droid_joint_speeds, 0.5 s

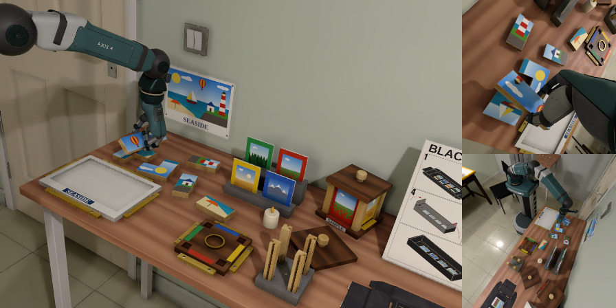R joints -73 60 54 72 80, 216 618 95, -62 -1 -78, 77 -16 -61, 27, tips 14 17 124, 15 74 125, 6 45 63. Torso joints 618. Base. Camera 928 -219 664, -40 78 -48, 86 50 11

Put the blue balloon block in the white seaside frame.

[0.03, 0.05, -0.04, 0.42, 0.99, 0.87, 0.000, 0.000, 0.000, 0.000, 0.000, 0.000, 0.000, 0.000, 0.000, 0.000, 0.000, 0.000, 0.000]
